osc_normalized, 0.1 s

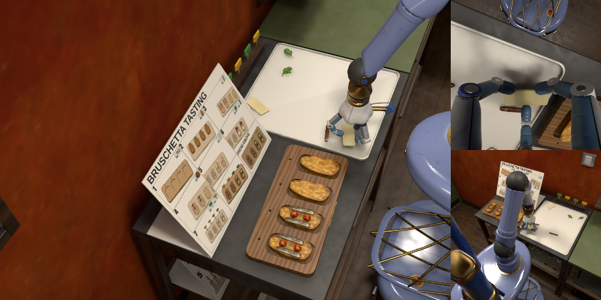R 383 57 33, 0 0 -100, 17 99 0, 39, tips 0 -27 132, 22 11 131, -27 16 134. Base. Camera 186 1116 1309, 31 -54 -78, -90 -43 -7

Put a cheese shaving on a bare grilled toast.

[0.000, 0.009, 0.036, 0.000, 0.000, 0.014, 0.66, 0.000, 0.000, 0.000, 0.000, 0.000, 0.000, 0.000, 0.000, 0.000, 0.000, 0.000, 0.000]
